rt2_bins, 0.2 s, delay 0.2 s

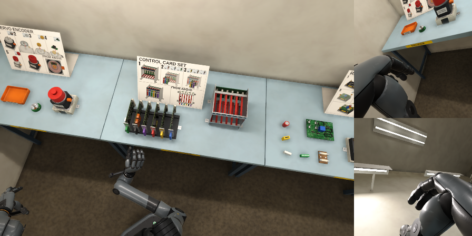R 477 -278 201, 68 -54 50, -70 -27 66, 40, tips 17 19 123, 26 75 125, 6 75 124, -15 75 121. L 547 263 233, 0 0 -100, -100 0 0, 96, tips 17 13 122, 29 -106 123, 6 -107 125, -18 -107 121. Base. Camera 104 -305 1368, 32 -21 -93, -55 -83 0

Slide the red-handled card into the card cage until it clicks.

0 133 110 109 171 124 134 149 128 128 128 128 128 128 128 128 128 128 128 128 128 128 128 128 128 128 0 128 128 128 128 128 128 128 128 128 128 128 128 128 128 128
